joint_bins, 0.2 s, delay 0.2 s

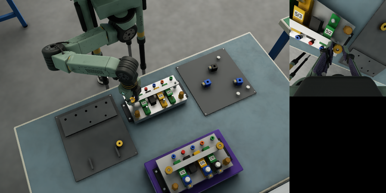R joints 78 102 -63 119 -66 107 -162, 582 -108 97, 0 0 -100, 49 -87 0, 27. Torso joints 573. Base. Camera 1079 -246 1149, -41 17 -90, 41 91 -2

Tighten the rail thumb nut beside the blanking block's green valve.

128 128 128 128 128 128 128 1 128 128 128 128
